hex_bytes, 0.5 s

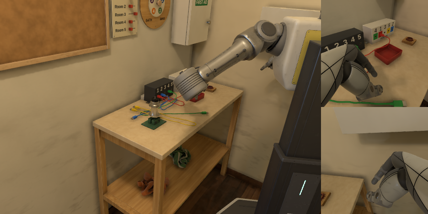R 676 428 1538, -49 77 42, 65 0 76, 9, tips 16 32 134, 17 69 136, 6 47 80, -11 43 72. L 232 579 1378, 50 83 24, 43 1 -90, 11, tips 15 -31 134, 17 -70 135, 7 -47 80, -11 -43 71. Base. Camera 1511, 2 43 90, 100 -5 0

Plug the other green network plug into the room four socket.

800800800800800800E978008008008008008008008008008008008006DC8CDA486467C2A93E48800800800800800800800800800800800800800800800
